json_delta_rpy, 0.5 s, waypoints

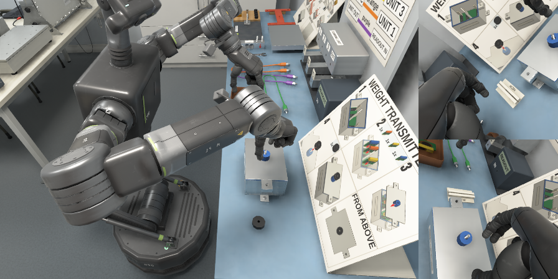R 487 -205 160, -3 -1 -100, 58 82 -3, 48, tips 14 15 125, 24 77 125, 6 78 125, -10 40 66, -21 39 60. L 428 26 173, 0 0 -100, -97 25 1, 43, tips 15 -7 124, 15 -86 126, 6 -44 74, -10 -40 66, -22 -39 59. Base. Camera 429 -681 669, -13 69 -71, 99 13 -6

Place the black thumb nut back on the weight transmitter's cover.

{"right": {"position": {"x": -10.3, "y": -115.5, "z": -22.7}, "rotation": {"roll": 0.8, "pitch": -1.4, "yaw": -21.0}, "thumb": {"thumb_x": 0.3, "thumb_y": -0.4, "thumb_z": -0.8}, "index": {"index_x": -0.2, "index_y": -0.5, "index_z": -0.1}, "little": {"little_x": 0.3, "little_y": 0.0, "little_z": 0.2}}, "left": {"position": {"x": 0.0, "y": -0.8, "z": 0.1}, "thumb": {"thumb_x": -0.1, "thumb_y": -0.1, "thumb_z": 0.0}, "index": {"index_x": 0.0, "index_y": -0.9, "index_z": 0.0}, "middle": {"middle_x": 0.0, "middle_y": 0.0, "middle_z": 0.1}, "ring": {"ring_x": -0.1, "ring_y": 0.0, "ring_z": -0.3}, "little": {"little_x": 0.7, "little_y": 0.0, "little_z": -0.7}}, "base": {"forward": 0.1, "left": 0.1, "turn_left": 0.0}}
